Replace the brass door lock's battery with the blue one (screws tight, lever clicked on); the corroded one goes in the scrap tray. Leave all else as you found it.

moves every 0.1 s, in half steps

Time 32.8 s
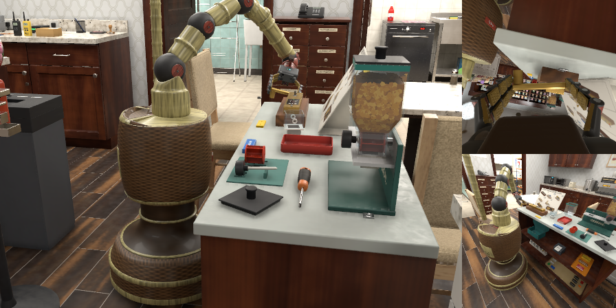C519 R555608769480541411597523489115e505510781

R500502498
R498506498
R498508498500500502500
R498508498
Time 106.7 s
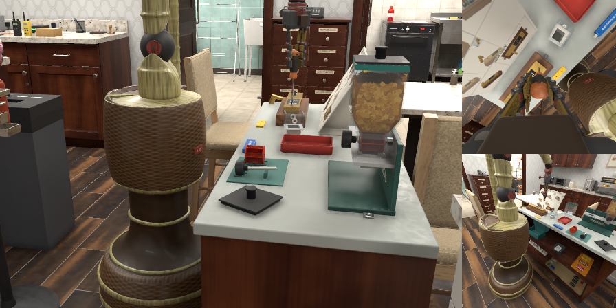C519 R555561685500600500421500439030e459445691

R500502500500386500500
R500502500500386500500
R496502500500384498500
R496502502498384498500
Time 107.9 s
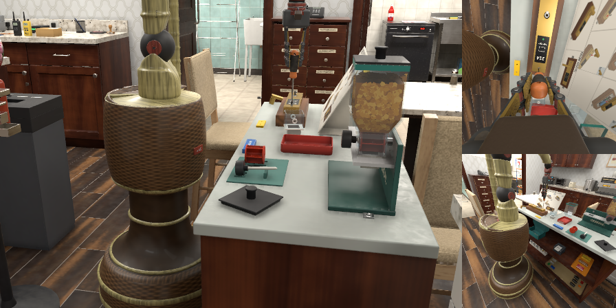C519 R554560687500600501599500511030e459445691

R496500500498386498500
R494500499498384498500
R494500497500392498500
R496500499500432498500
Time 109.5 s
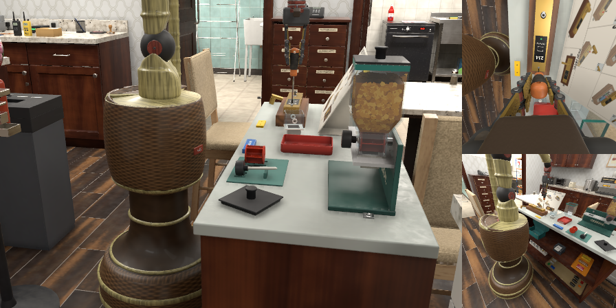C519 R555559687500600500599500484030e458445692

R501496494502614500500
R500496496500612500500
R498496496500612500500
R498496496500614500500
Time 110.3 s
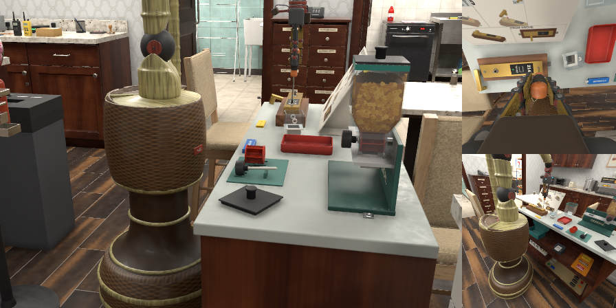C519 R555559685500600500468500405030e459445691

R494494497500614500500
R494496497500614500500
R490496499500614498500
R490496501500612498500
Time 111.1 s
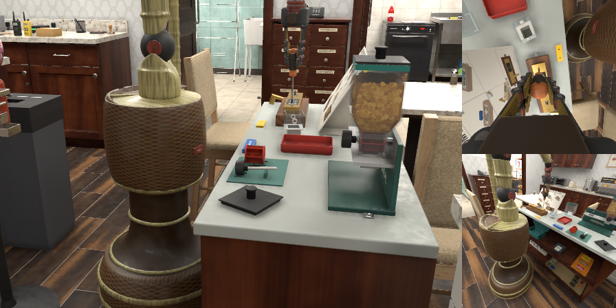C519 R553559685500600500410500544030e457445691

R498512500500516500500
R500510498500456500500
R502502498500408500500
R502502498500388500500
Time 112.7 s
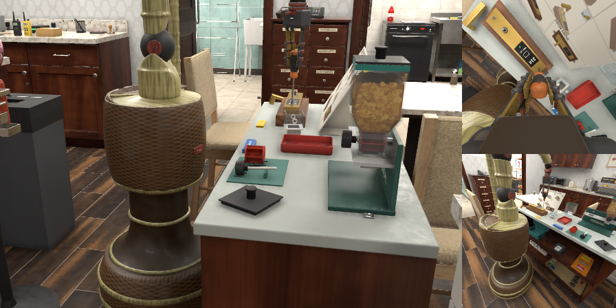C519 R555560687500600501573501431030e460446691

R492500503498384498500
R492500499500386498500
R496500499500384500500
R496500500498384500500
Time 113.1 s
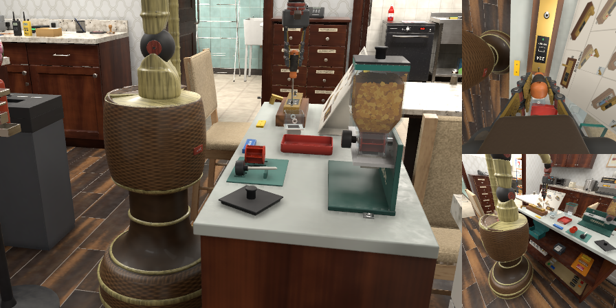C519 R554560687500600501599500511030e459445691

R494500499498384498500
R490500497500384496500
R494500497500394498500
R496500499498434498500
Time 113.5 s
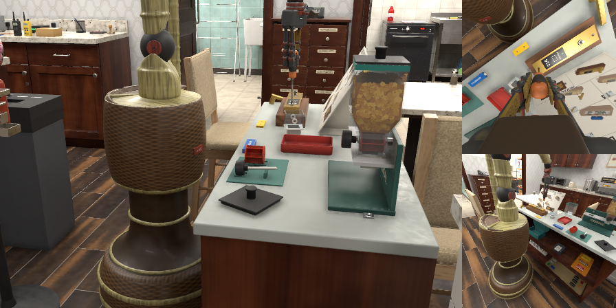C519 R553560687500600501558500581030e458445692

R500500500498476500500
R496500499500494498500
hold
hold
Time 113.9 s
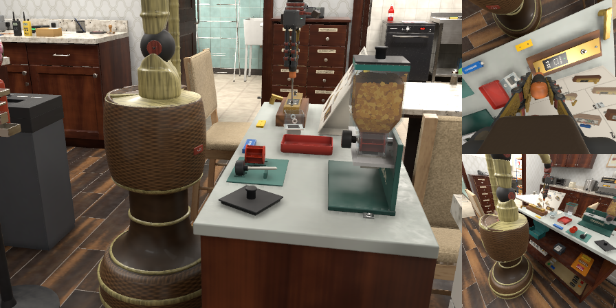C519 R553560687500600500549500587030e458445692

R498492500
R498484500500508500500
R500484502500548500500
R500490502500590500500
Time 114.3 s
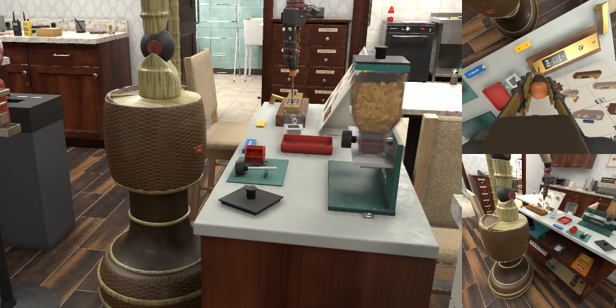C519 R553559687500600500562500579030e457445692

R500496502500610500500
R502496500500614500500
R502496500500614500500
R502496500500614500500
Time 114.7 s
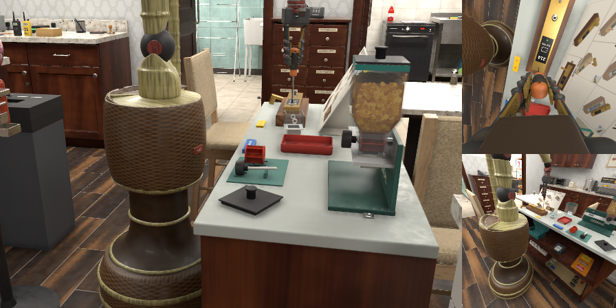C519 R554559687500600500600500505030e458445692

R502496498500612500500
R501496494502612500500
R501496492502614500500
R499496494500614500500
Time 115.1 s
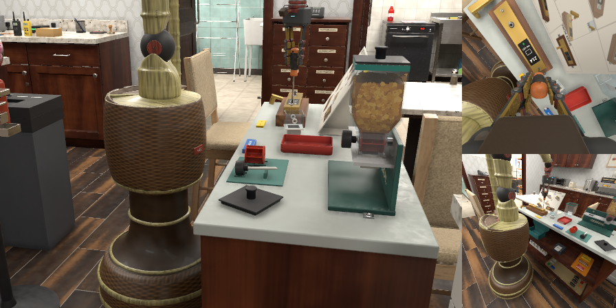C519 R555559686500600501569500428030e459445691

R497496494500614500500
R498496496500614500500
R496496497500614500500
R495496495500614500500
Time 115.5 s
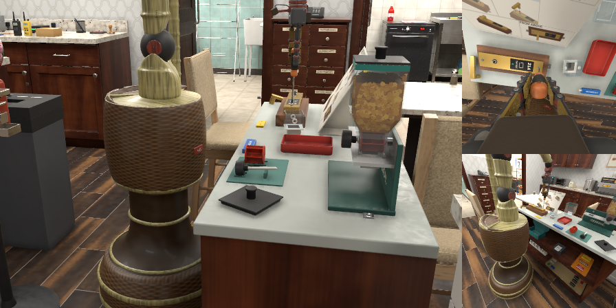C519 R555558686500600500489500401030e459445691

R495496495500614500500
R494496497500614500500
R494496499500612500500
R494496499500612500500
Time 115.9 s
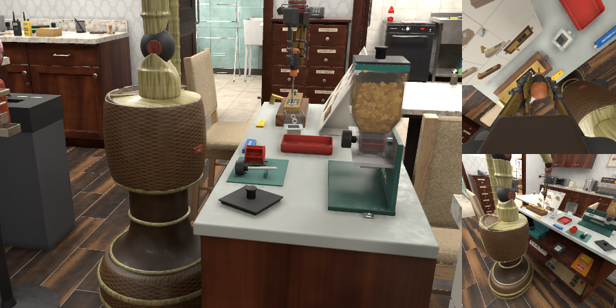C519 R555559685500600500418500443030e458445691

R494496499500614500500
R490496499500614498500
R490496501500614498500
R494498499502606500500
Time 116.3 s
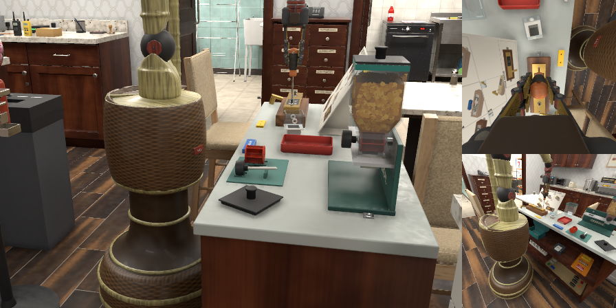C519 R553558685500600500404500526030e457445691

R494506499502566500500
R496514500500516500500
R500510502498456500500
R501502496500408500500
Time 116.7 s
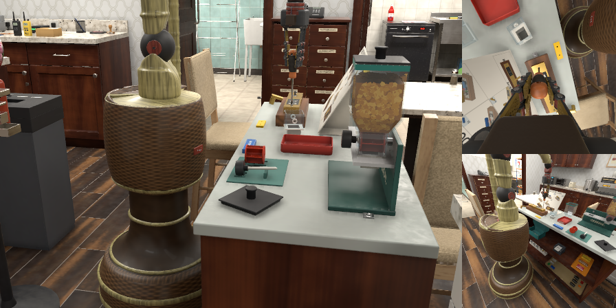C519 R553560685500600500408500540030e458445691

R502502498500388500500
R502502498500384500500
R500502498500384498500
R502502500500384500500
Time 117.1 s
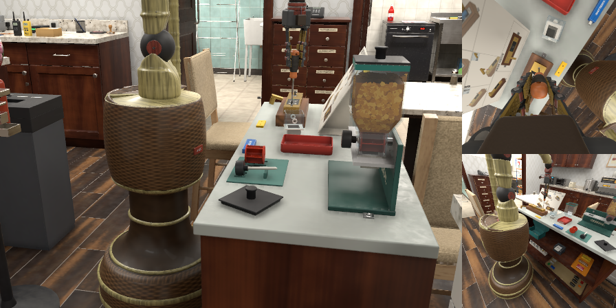C519 R554560685500600500409500458030e459445691

R502502500500384500500
R500502504498384500500
R498502500500386498500
R496502502500384498500
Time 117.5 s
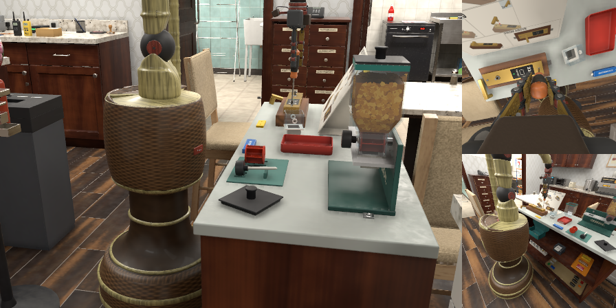C519 R555560686500600500473500404030e460446691

R499502504498384500500
R499502504498384500500
R499502504498384500500
R494502501500384498500
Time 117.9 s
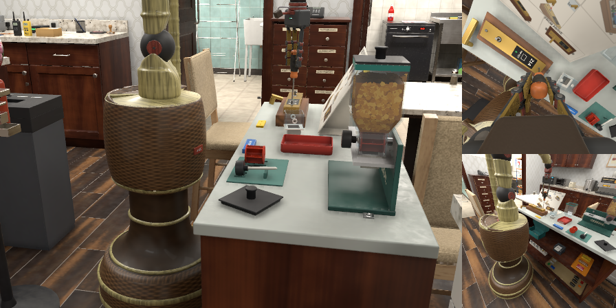C519 R555560687500600500556500417030e460446691

R494502501500384498500
R492502503498384498500
R494502501498384498500
R492502501498384498500
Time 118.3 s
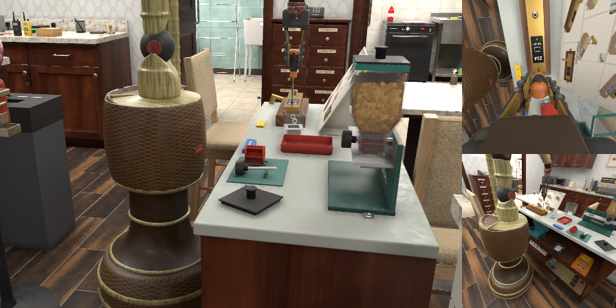C519 R554560687500600501599500489030e459445692

R492502501498384498500
R494502499498384498500
R496502497500384500500
R493502495500392498500
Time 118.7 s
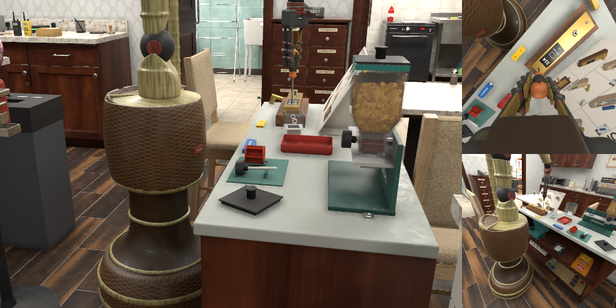C519 R554560687499600500572500569030e459445692

R496502497500432498500
hold
hold
hold
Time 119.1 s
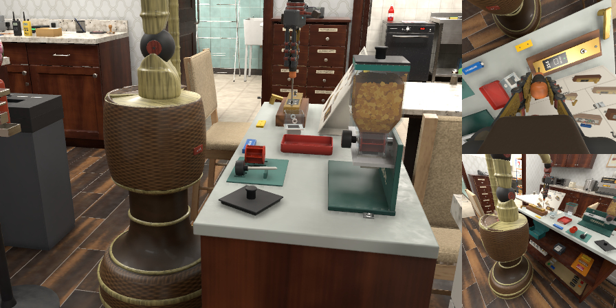C519 R553560687499600500549500587030e458445691

R496492500500498498500
R496484500500506498500
R496484502500546498500
R500490502500590500500
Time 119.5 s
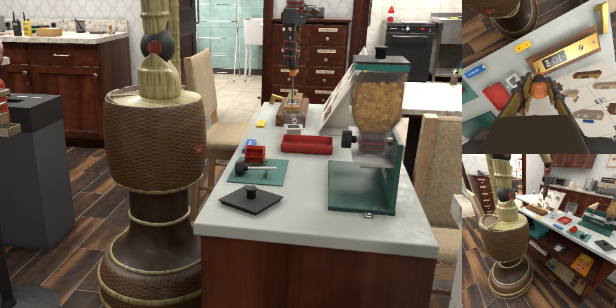C519 R553558687500600500562500579030e457445692

R500496502500610500500
R502498502500614500500
R502496500500614500500
R504494498500614500500
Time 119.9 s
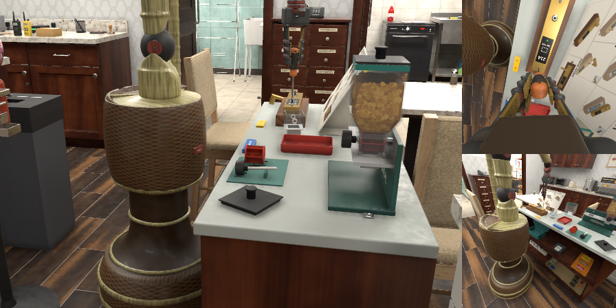C519 R554559687500600500600500505030e458445692

R504496498500614500500
R501496494502612500500
R499496492502612500500
R499496494500614500500
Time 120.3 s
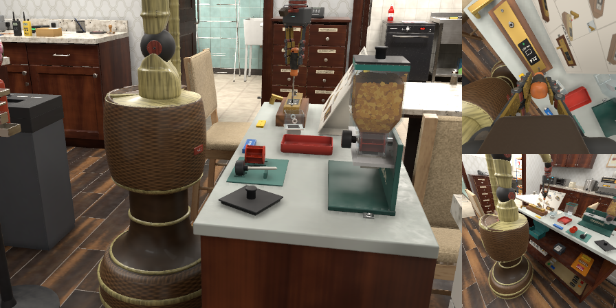C519 R555558686500600501569500428030e459445691

R500496498498614500500
R498496496500614500500
R497496494500614500500
R495496495500614500500
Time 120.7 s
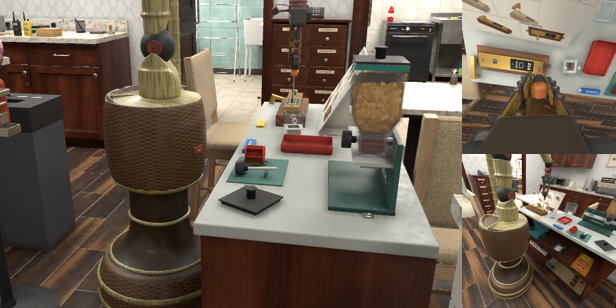C519 R555558686500600500489500401030e459445691

R493496495500614500500
R492498497500614498500
R492496497500614498500
R491496495502612500500
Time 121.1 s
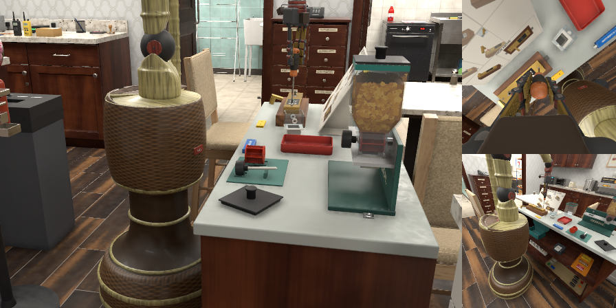C519 R555559685500600500417500444030e458445691

R492496497502612500500
R492496501500614500500
R492496501500614500500
R494498503500606500500
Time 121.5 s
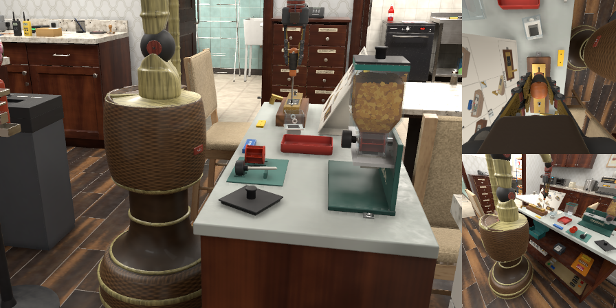C519 R553558685500600500404500526030e457445691

R496506502500566500500
R496512500500516500500
R498508498500456500500
R500502496500408500500
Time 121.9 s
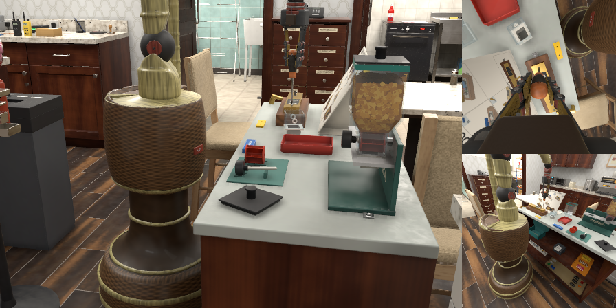C519 R553560685500600500408500540030e458445691

R501502496500388500500
R502502498500386500500
R502502498500386500500
R502502500500384500500
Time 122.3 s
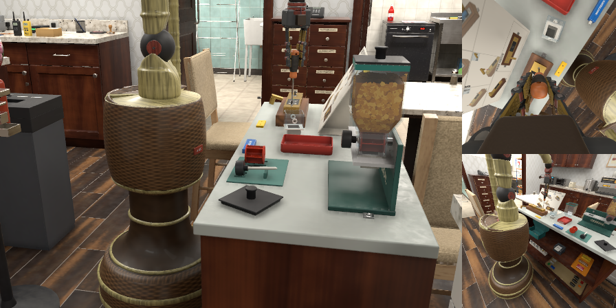C519 R554560685500600500409500458030e459445691

R500500500500384498500
R499500504498386498500
R502500504498386500500
R500500500500384500500
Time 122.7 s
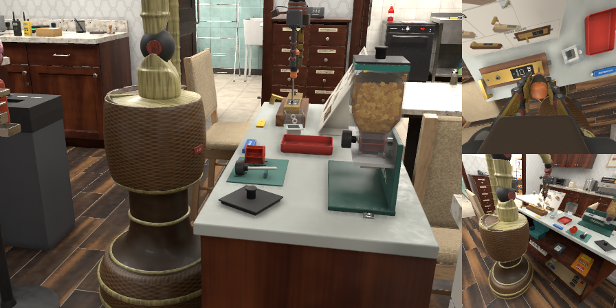C519 R555560686500600500473500404030e460446691

R500500502500384500500
R496500502500386498500
R497500504498384498500
R495500505498384498500
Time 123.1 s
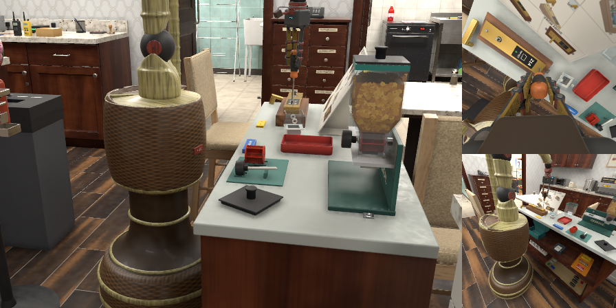C519 R555560686500600501556501417030e460446691

R495500505498386498500
R496500500500386500500
R496500500500384500500
R492500499500384498500
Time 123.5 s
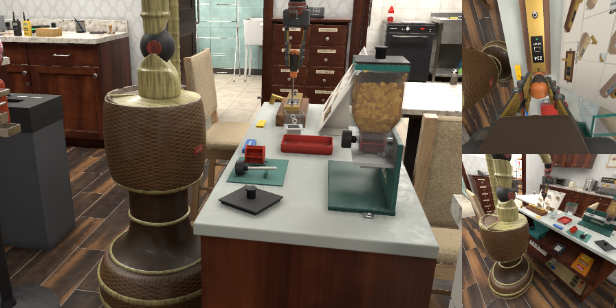C519 R555560687499600501599501489030e460446692

R492500503498384498500
R492500501498384498500
R492500497500384498500
R492500497500394498500
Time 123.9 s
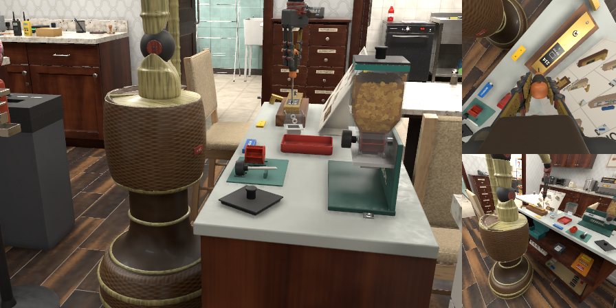C519 R553560687500600500572500569030e458445692

R494500497500434498500
R498500498500476500500
hold
hold
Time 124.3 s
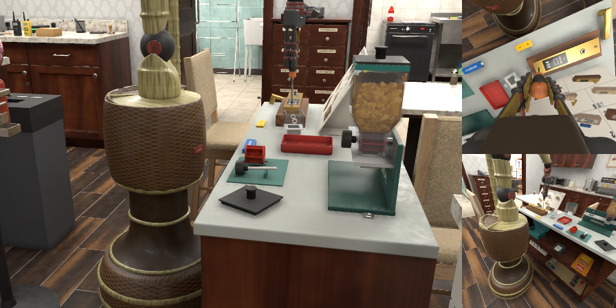C519 R553560687500600500549500587030e458445692

R498492500
R496484500500506498500
R496484502500546498500
R500490502500590500500
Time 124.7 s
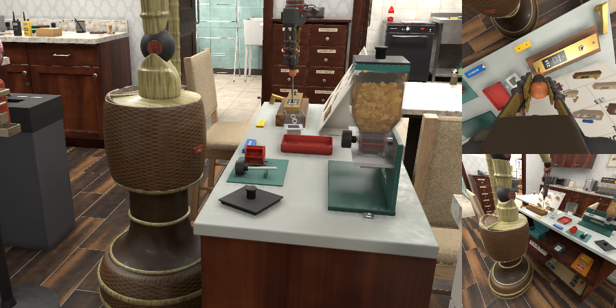C519 R553558687500600500562500579030e457445692

R502496502500610500500
R504498501500614500500
R504496500500614500500
R501494496502614500500
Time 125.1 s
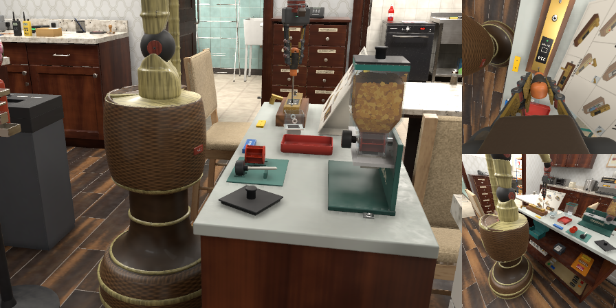C519 R554558688500600500600500506030e458445692

R501494494502614500500
R501496496500614500500
R500496496500614500500
R500496496500612500500
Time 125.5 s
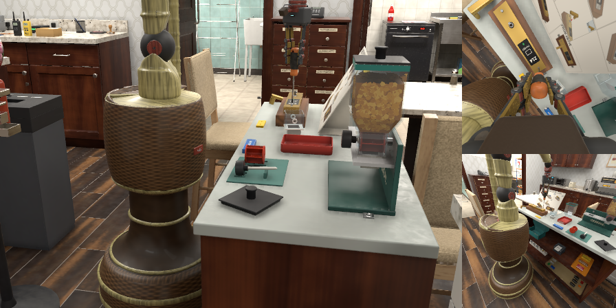C519 R555558687500600500569500427030e459445692

R499496494500612500500
R497496494500614500500
R495498495500614500500
R495496495500614500500
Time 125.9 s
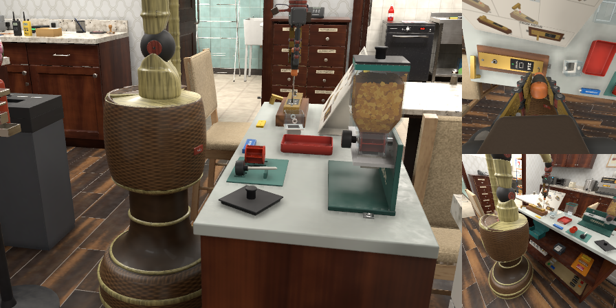C519 R555558686500600500490500401030e459445691

R495496495500614500500
R494496497500614500500
R494496497500614500500
R490496499500614498500
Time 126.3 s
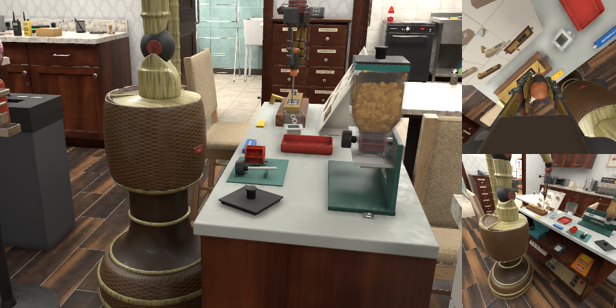C519 R555558685500600500417499444030e458445691

R490496499500614498500
R492496497502614500500
R492496499502612500500
R494498503500604500500
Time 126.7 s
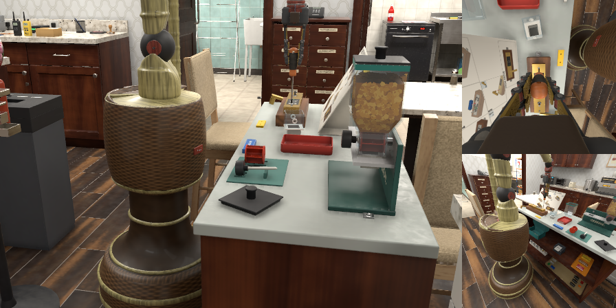C519 R553558685500600500404500526030e457445691

R496506502500566500500
R496514500500516500500
R498510498500456500500
R501502496500410500500
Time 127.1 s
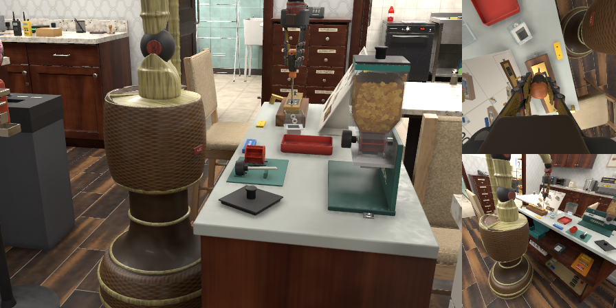C519 R553560685500600500408500540030e458445691

R501502496500390500500
R500502498500384498500
R500502498500384498500
R504502500500384500500
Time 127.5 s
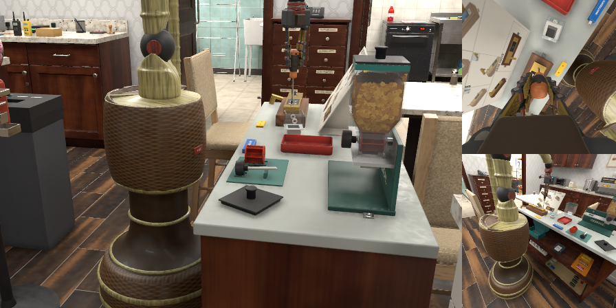C519 R554560685500600500409501458030e458445691

R502500502498384500500
R500500504498384498500
R498500502500384498500
R500500502500384500500
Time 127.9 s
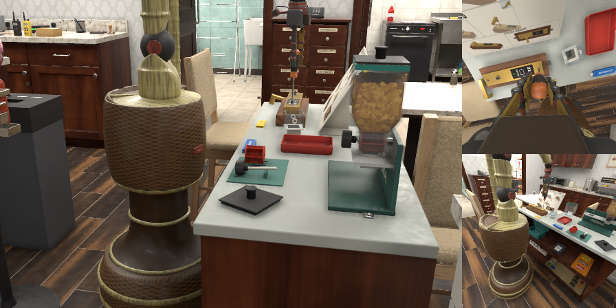C519 R555560686500600500473500404030e459446691

R500500502500384500500
R499500506498384500500
R495500507498384498500
R494500503500384498500
